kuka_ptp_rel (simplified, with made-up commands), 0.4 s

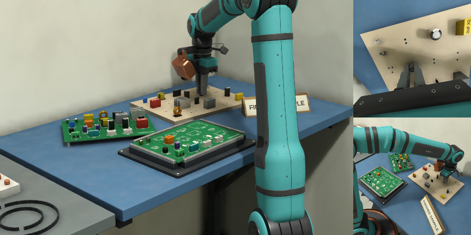R joints 35 7 105 0 67 -112, 595 -367 31, 0 0 -100, -98 22 0, 12. Base. Camera -585 1161 601, 61 -72 -33, -77 -64 -1

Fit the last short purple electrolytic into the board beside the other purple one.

PTP_REL {A1 -0.04, A2 -0.91, A3 -2.09, A4 -0.01, A5 2.99, A6 0.06}
GRIP(8.1)
